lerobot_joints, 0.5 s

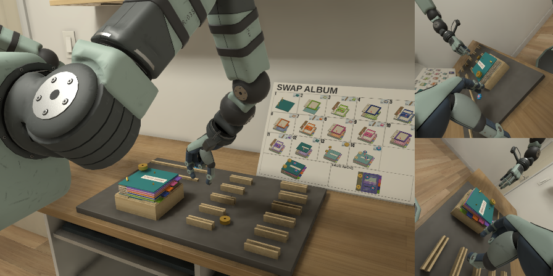R joints 137 12 -11 118 -38 -15 -80, 425 -162 121, 0 1 -100, 26 97 1, 22, tips 13 15 104, 13 64 105, 6 36 62, -8 33 55. L joints 129 43 30 105 16 -37 -109, 457 179 140, 0 -1 -100, 1 100 -1, 81, tips 13 11 103, 20 -89 104, 5 -89 105, -8 -34 55. Torso joints 711. Base. Camera -209 -526 470, 83 45 -33, 47 -88 -3
{"right_j1.pos": 136.7, "right_j2.pos": 11.6, "right_j3.pos": -10.7, "right_j4.pos": 117.9, "right_j5.pos": -38.1, "right_j6.pos": -14.6, "right_j7.pos": -79.8, "right_grip.pos": 28, "right_thumb_x.pos": 12.7, "right_thumb_y.pos": 14.9, "right_thumb_z.pos": 104.1, "right_index_x.pos": 12.9, "right_index_y.pos": 63.6, "right_index_z.pos": 105.1, "right_middle_x.pos": 5.6, "right_middle_y.pos": 36.2, "right_middle_z.pos": 62.1, "right_ring_x.pos": -8.1, "right_ring_y.pos": 33.5, "right_ring_z.pos": 55.3, "left_j1.pos": 128.9, "left_j2.pos": 42.9, "left_j3.pos": 30.4, "left_j4.pos": 104.8, "left_j5.pos": 16.0, "left_j6.pos": -37.0, "left_j7.pos": -108.5, "left_grip.pos": 100, "left_thumb_x.pos": 12.5, "left_thumb_y.pos": 10.6, "left_thumb_z.pos": 103.2, "left_index_x.pos": 19.9, "left_index_y.pos": -89.2, "left_index_z.pos": 104.3, "left_middle_x.pos": 5.2, "left_middle_y.pos": -89.5, "left_middle_z.pos": 105.4, "left_ring_x.pos": -8.4, "left_ring_y.pos": -33.9, "left_ring_z.pos": 55.1, "t1.pos": 710.7, "forward.pos": 0.0, "left.pos": 0.0, "turn_left.pos": 0.0}

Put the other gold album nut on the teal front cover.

{"right_j1.pos": 125.0, "right_j2.pos": 19.5, "right_j3.pos": -16.2, "right_j4.pos": 111.9, "right_j5.pos": -40.7, "right_j6.pos": -14.5, "right_j7.pos": -90.9, "right_grip.pos": 28, "right_thumb_x.pos": 12.8, "right_thumb_y.pos": 15.3, "right_thumb_z.pos": 104.1, "right_index_x.pos": 12.9, "right_index_y.pos": 63.7, "right_index_z.pos": 105.1, "right_middle_x.pos": 5.6, "right_middle_y.pos": 37.0, "right_middle_z.pos": 61.4, "right_ring_x.pos": -8.2, "right_ring_y.pos": 33.5, "right_ring_z.pos": 55.4, "left_j1.pos": 128.9, "left_j2.pos": 42.9, "left_j3.pos": 30.4, "left_j4.pos": 104.8, "left_j5.pos": 16.0, "left_j6.pos": -37.0, "left_j7.pos": -108.6, "left_grip.pos": 100, "left_thumb_x.pos": 12.6, "left_thumb_y.pos": 10.7, "left_thumb_z.pos": 103.3, "left_index_x.pos": 19.6, "left_index_y.pos": -89.4, "left_index_z.pos": 103.9, "left_middle_x.pos": 5.3, "left_middle_y.pos": -90.0, "left_middle_z.pos": 105.3, "left_ring_x.pos": -8.4, "left_ring_y.pos": -33.5, "left_ring_z.pos": 54.7, "t1.pos": 710.7, "forward.pos": 0.0, "left.pos": 0.0, "turn_left.pos": 0.0}
